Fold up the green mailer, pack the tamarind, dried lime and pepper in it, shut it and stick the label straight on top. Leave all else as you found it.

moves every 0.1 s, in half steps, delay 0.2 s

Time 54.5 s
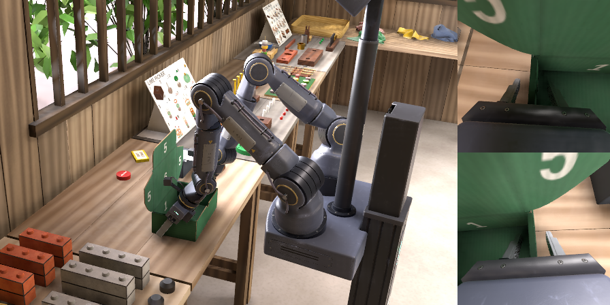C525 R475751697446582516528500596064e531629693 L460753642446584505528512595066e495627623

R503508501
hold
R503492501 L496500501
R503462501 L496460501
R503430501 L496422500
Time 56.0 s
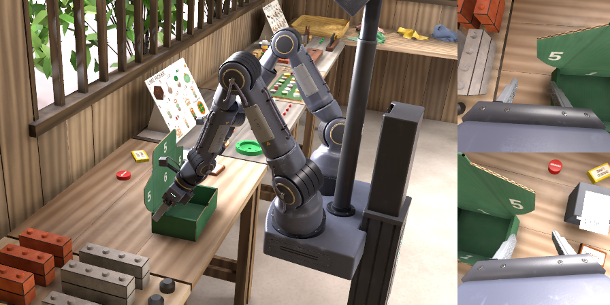C525 R486727717451587500488494599075e557610714 L459727622450586509528507596066e514605599

R545496603507446485500 L500488406506500487500
R537502604507446485500 L501490423505498490500
R532508606507446485500 L500494461
R527516603505446485500
R523522600507444485500
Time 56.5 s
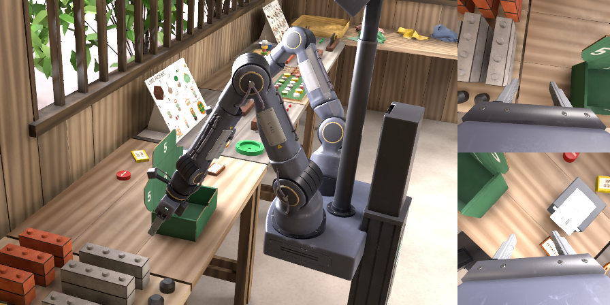C525 R497727743468593485441493581075e567616733 L459724602458590512528500596066e519602588

R520544576507444485500 L502500499500500500500
R515574544507444485500
R509574514506458489500 L502500499
R505540502504478494500
R502508499502494499500
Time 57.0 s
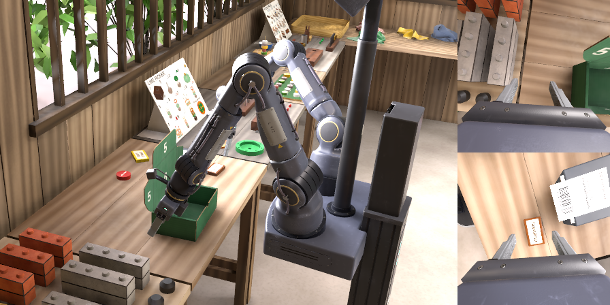C525 R501741760490597479410500543075e559631744 L459725603458590512528500596066e519602588

hold
hold
hold
hold
L499500498
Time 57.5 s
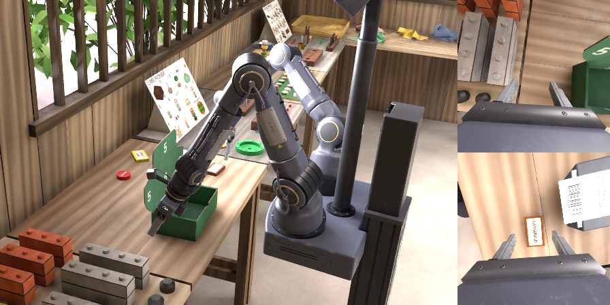C525 R501741760490597480409500542075e559632744 L459725602458590512528500596066e519602588

R499498498
hold
hold
hold
R504530499
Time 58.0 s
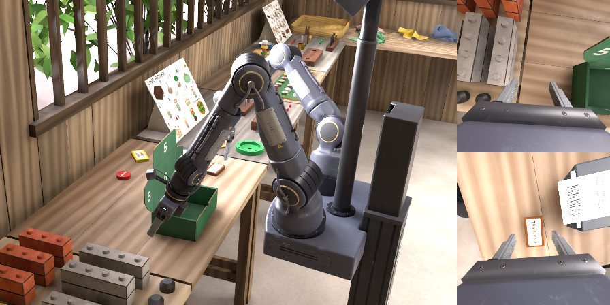C525 R501741760490597480409500542075e558632744 L458725602458590512528500596066e519602588

R504558499
R504566499e474540510
R503548501e479532506
R502530499e487522505
R502516499
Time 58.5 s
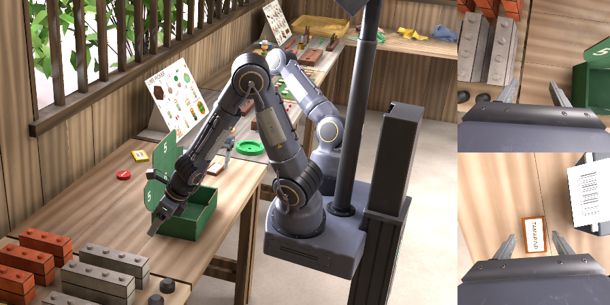C525 R501753760490597480409500542075e554639746 L458725602458590512528500596066e519602588

hold
hold
hold
R502498499500500500496
hold
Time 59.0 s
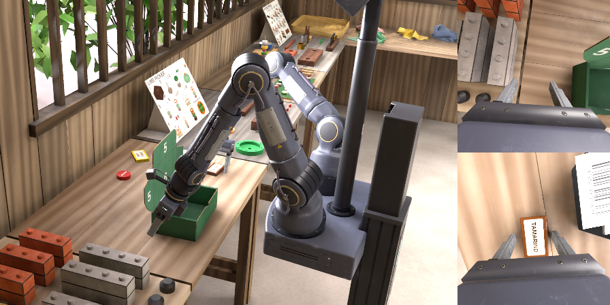C525 R501755760490597480409500542075e554640746 L458725602458590512528500596066e519602588

hold
hold
R501500497500500500496
hold
R502498499500500500496
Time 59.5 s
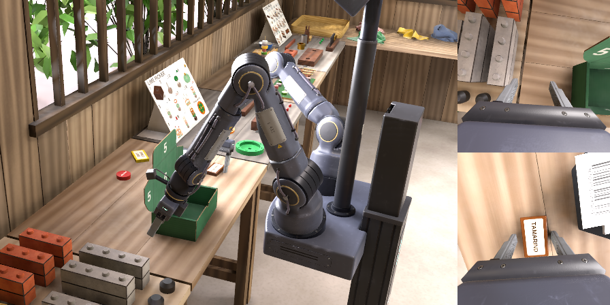C525 R501755760490597480409500542067e554640746 L458725602458590512528500596066e519602588

R500498500
R500498500500500500496
hold
R502498499500500500496
hold
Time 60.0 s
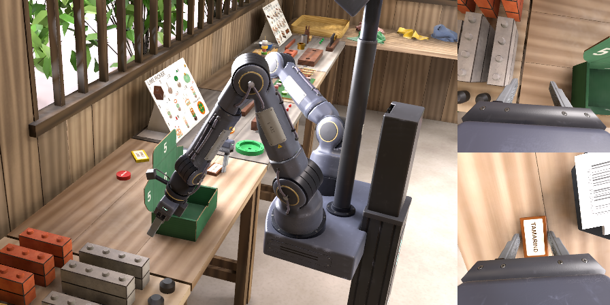C525 R501755760491597480409500542055e554641746 L458725602458590512528500596066e519602588

R502498499500500500496
hold
R502500499500500500496
hold
hold
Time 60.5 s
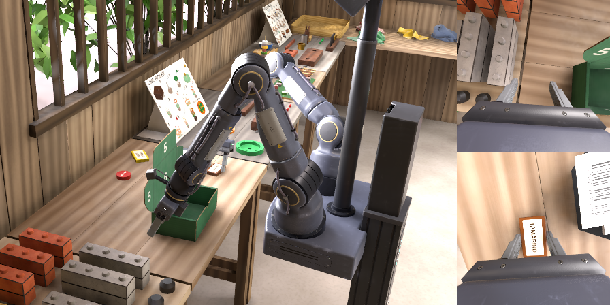C525 R501755760491597479409500542052e554641746 L458725602458590512528500596066e519602588

hold
R502492499
R502478499
R501450497
R501416497500500500505
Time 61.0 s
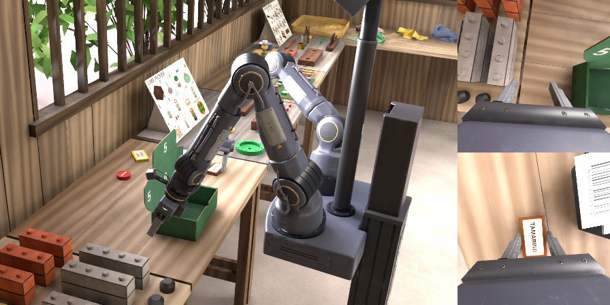C525 R501754760491597479409500542052e554639746 L458725602458590512528500596066e519602588

R500394494500502500500
R499386487500506500500
R495406464500518500500
R490440429500534500500
R485470403500548500500
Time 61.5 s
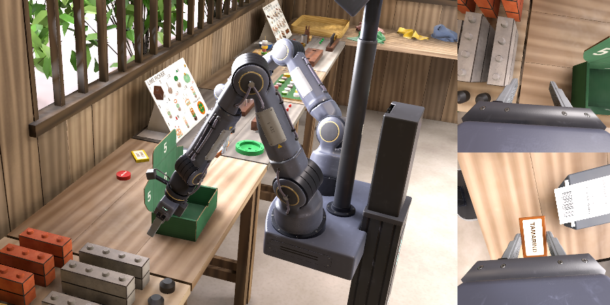C525 R501730757489597480412500547051e562624739 L459725602458590512528500596066e519602588

R483488393500552500500
R481498394500554500500
R478500391500556500500
R472500393498554501500e466476417
R469500396498554501500e461482408
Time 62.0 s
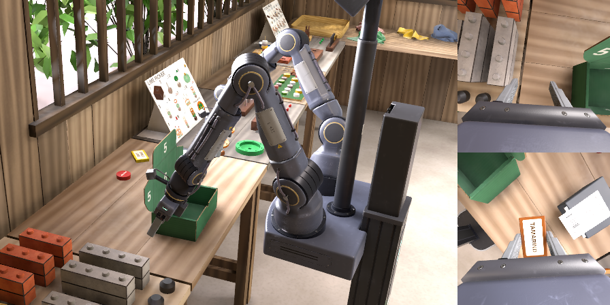C525 R495726727481597489447499585051e560613722 L458725602458590512528500596066e519602588

R465500398500554500500e460490402
R463500398500554500500e461496393
R463500398500554500500e464502383
R463500398500554500500
R465500398500556500500
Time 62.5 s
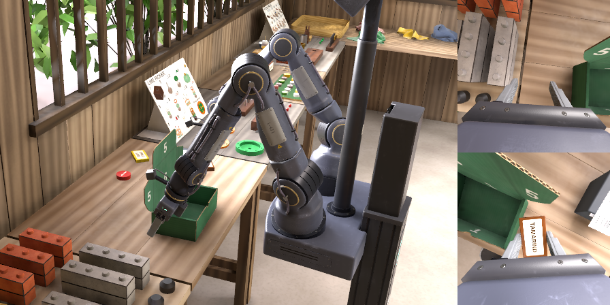C525 R486727703478597498488500599051e550610695 L458725602458590512528500596066e519602588

R465500396500556500500
R474512420499542503500
R489536459499522503500
R499542492
R503524503
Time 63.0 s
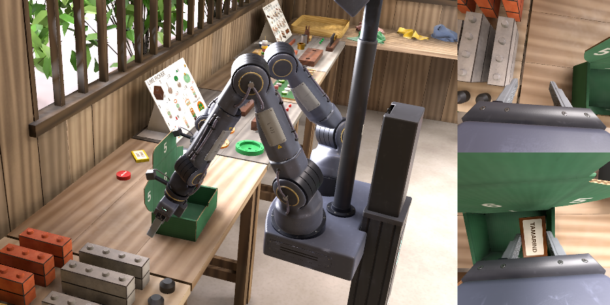C525 R478730681478597507528500596051e545616668 L458725602458590512528500596066e519602588

hold
hold
hold
hold
hold
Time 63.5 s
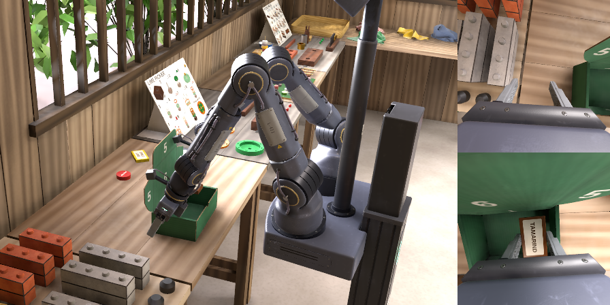C525 R478733681478597506528500596051e543618669 L458725602458590512528500596066e519602588

R501498504
hold
R503498503
hold
hold
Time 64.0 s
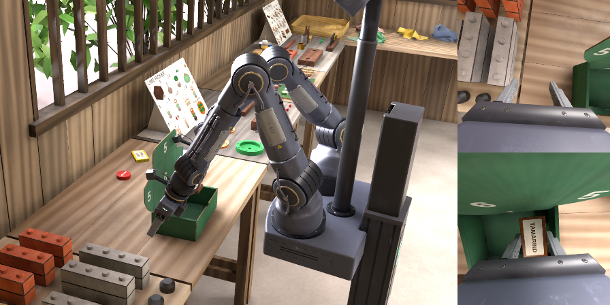C525 R478733682478597506528500596051e543618669 L458725602458590512528500596066e519602588

R497532503
R491566504
R487582505
R489574504500500500500
R493556505
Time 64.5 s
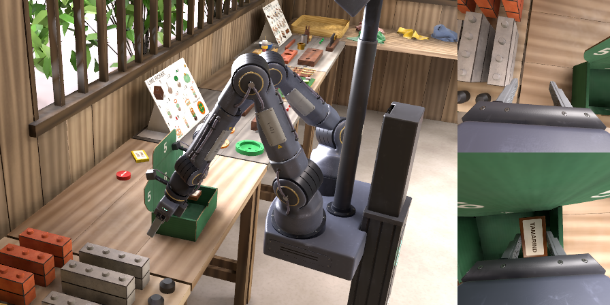C525 R476744682478597506528500596051e536625670 L458725602458590512528500596066e519602588

R496534501
R498518501
R503510501
hold
hold
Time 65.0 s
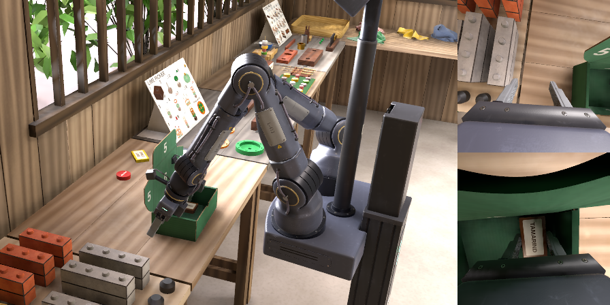C525 R475754683478597506528500596051e531632670 L458725602458590512528500596066e519602588

hold
R502498499500500500511
hold
hold
hold
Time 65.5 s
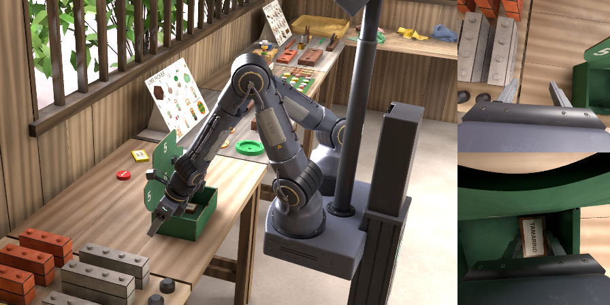C525 R475754683478597506528500596051e531632670 L458725602458590512528500596066e519602588

hold
hold
R503482501
R503456501
R501424502
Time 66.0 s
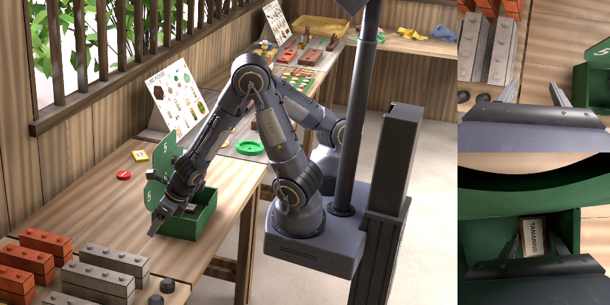C525 R475753683479597506528500596062e531631670 L458725602458590512528500596066e519602588

R503402501
R503400501
R503418501
R511442524499504498500e530470506
R528466567499512498500
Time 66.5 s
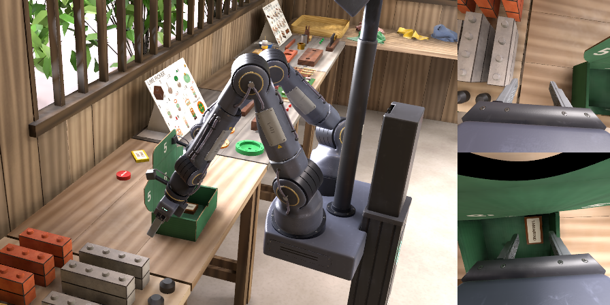C525 R475730683478597506528500596062e542618670 L458725602458590512528500596066e519602588

R541482598499518498500
R548488608499520498500
R548488610499520498500
R548488608499518496500
R548486610499520496500
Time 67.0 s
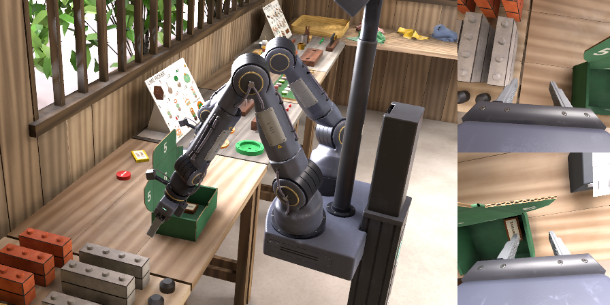C525 R484726705481598508541500591062e547612682 L458725602458590512528500596066e519602588

R548486608499520498500
R548488608499520498500
R548488608499520496500
R538490584499514498500e505500536
R518494542e501502515
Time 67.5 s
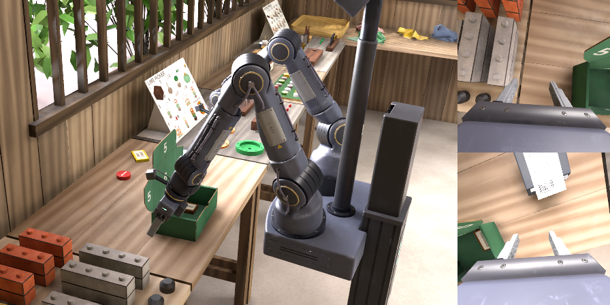C525 R496723734486598510557500582062e551610697 L458725602458590512528500596066e519602588

R505498507500502500500
hold
R502498499
hold
hold
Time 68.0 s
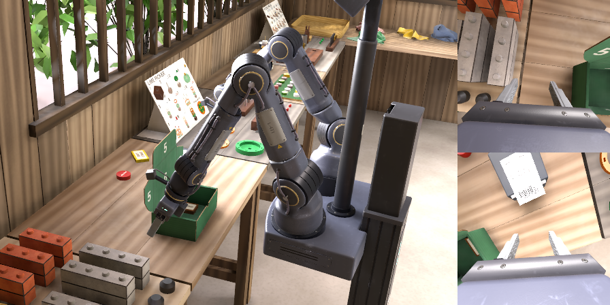C525 R498722739486598510559500580062e552610699 L458725602458590512528500596066e519602588

R501500497
hold
hold
hold
B501500501
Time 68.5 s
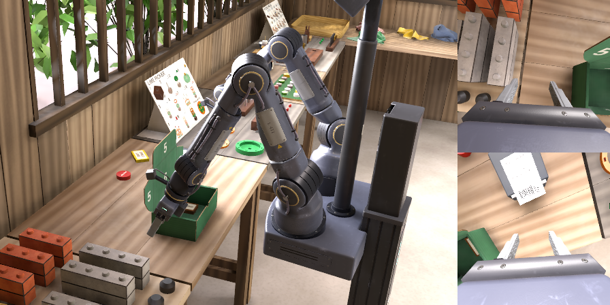C525 R498722739486598510559500581062e551610699 L458725602458590512528500596066e519602588

B508497506
B522492516
B537486526
B548482533
B553480537
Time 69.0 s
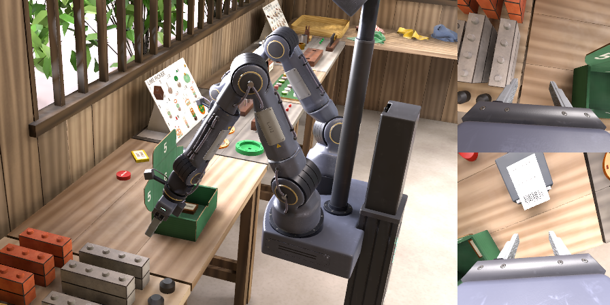C525 R489722741485598510556500583062e543610703 L454725603457590511524500597066e515603591

B551482537
B543485531
B531489522
B515494511
hold
